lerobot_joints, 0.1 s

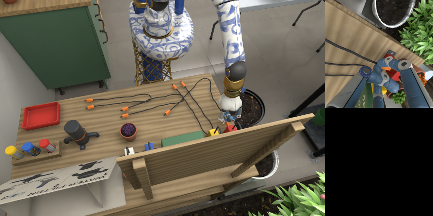R joints -31 49 -18 89 19 28 5, 627 167 48, 29 1 -96, 96 0 29, 12, tips 0 28 100, 7 1 140, -7 0 140. Torso joints 538. Base. Camera 955 -206 818, -51 13 -85, 25 97 0
{"j1.pos": -31.0, "j2.pos": 48.8, "j3.pos": -18.5, "j4.pos": 89.4, "j5.pos": 18.6, "j6.pos": 28.3, "j7.pos": 5.0, "grip.pos": 9, "thumb_x.pos": 0.0, "thumb_y.pos": 28.3, "thumb_z.pos": 99.8, "index_x.pos": 7.1, "index_y.pos": 0.8, "index_z.pos": 139.8, "middle_x.pos": -7.1, "middle_y.pos": 0.1, "middle_z.pos": 139.8, "t1.pos": 538.0, "forward.pos": 0.0, "left.pos": 0.0, "turn_left.pos": 0.0}

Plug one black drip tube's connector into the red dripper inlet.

{"j1.pos": -31.1, "j2.pos": 48.7, "j3.pos": -18.5, "j4.pos": 89.6, "j5.pos": 18.6, "j6.pos": 28.3, "j7.pos": 5.1, "grip.pos": 10, "thumb_x.pos": 0.0, "thumb_y.pos": 28.3, "thumb_z.pos": 101.8, "index_x.pos": 14.1, "index_y.pos": 4.8, "index_z.pos": 141.8, "middle_x.pos": -14.1, "middle_y.pos": 4.1, "middle_z.pos": 141.8, "t1.pos": 538.0, "forward.pos": -0.1, "left.pos": 0.0, "turn_left.pos": 0.0}
